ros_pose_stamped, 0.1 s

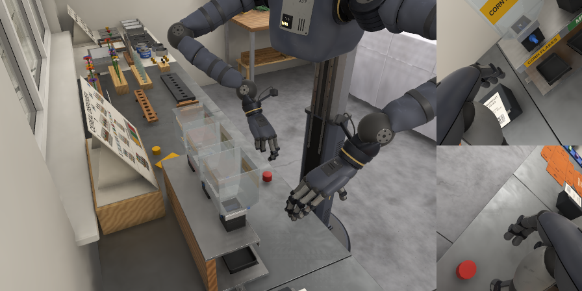R 272 51 138, 0 -1 -100, 13 99 -1, 58, tips 15 10 124, 24 84 125, 6 83 125, -10 40 66, -22 39 60. L 429 399 243, 0 0 -100, -94 34 0, 96, tips 15 23 117, 22 -117 118, 4 -118 118, -12 -118 115, -28 -115 95. Base. Camera 938 757 819, -46 -69 -56, -81 58 -5
right_pose: {position: {x: 0.2716, y: 0.0512, z: 0.1377}, orientation: {x: 0.066, y: 0.998, z: -0.003, w: 0.001}}
right_gripper: {position: 0.0585}
right_thumb: {thumb_x: 0.0150, thumb_y: 0.0102, thumb_z: 0.1242}
right_index: {index_x: 0.0235, index_y: 0.0839, index_z: 0.1254}
right_middle: {middle_x: 0.0061, middle_y: 0.0834, middle_z: 0.1253}
right_ring: {ring_x: -0.0100, ring_y: 0.0398, ring_z: 0.0663}
right_little: {little_x: -0.0217, little_y: 0.0395, little_z: 0.0598}
left_pose: {position: {x: 0.4295, y: 0.3986, z: 0.2429}, orientation: {x: -0.575, y: 0.818, z: -0.001, w: 0.001}}
left_gripper: {position: 0.0960}
left_thumb: {thumb_x: 0.0150, thumb_y: 0.0233, thumb_z: 0.1171}
left_index: {index_x: 0.0215, index_y: -0.1172, index_z: 0.1179}
left_middle: {middle_x: 0.0038, middle_y: -0.1179, middle_z: 0.1185}
left_ring: {ring_x: -0.0122, ring_y: -0.1181, ring_z: 0.1151}
left_little: {little_x: -0.0283, little_y: -0.1146, little_z: 0.0947}
base: {forward: 0.0000, left: 0.0000, turn_left: 0.000}

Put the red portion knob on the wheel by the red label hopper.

right_pose: {position: {x: 0.2558, y: 0.0452, z: 0.0876}, orientation: {x: -0.005, y: 1.000, z: -0.001, w: 0.000}}
right_gripper: {position: 0.0586}
right_thumb: {thumb_x: 0.0150, thumb_y: 0.0099, thumb_z: 0.1250}
right_index: {index_x: 0.0235, index_y: 0.0837, index_z: 0.1254}
right_middle: {middle_x: 0.0059, middle_y: 0.0836, middle_z: 0.1252}
right_ring: {ring_x: -0.0100, ring_y: 0.0398, ring_z: 0.0661}
right_little: {little_x: -0.0214, little_y: 0.0388, little_z: 0.0605}
left_pose: {position: {x: 0.4295, y: 0.3989, z: 0.2426}, orientation: {x: -0.575, y: 0.818, z: -0.001, w: 0.000}}
left_thumb: {thumb_x: 0.0151, thumb_y: 0.0234, thumb_z: 0.1171}
left_ring: {ring_x: -0.0122, ring_y: -0.1182, ring_z: 0.1151}
